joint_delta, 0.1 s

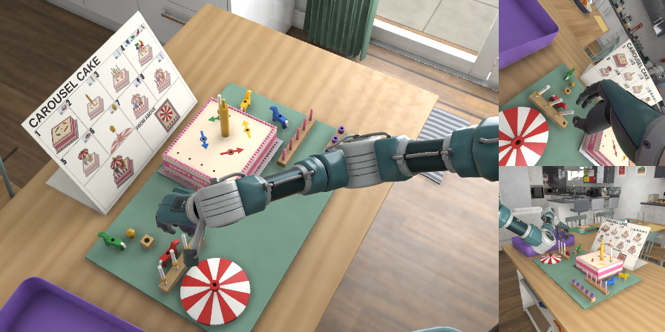R joints 40 30 -28 83 8 -89 43, 646 -299 156, -8 -14 -99, 86 -51 0, 24, tips 15 28 124, 24 66 125, 6 66 126, -10 40 66, -22 39 59. Torso joints 786. Base. Camera 595 235 1143, -10 -56 -82, -99 17 0

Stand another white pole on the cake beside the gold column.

R496497497493496510502501t500500500i500500500l500500500 B500500500
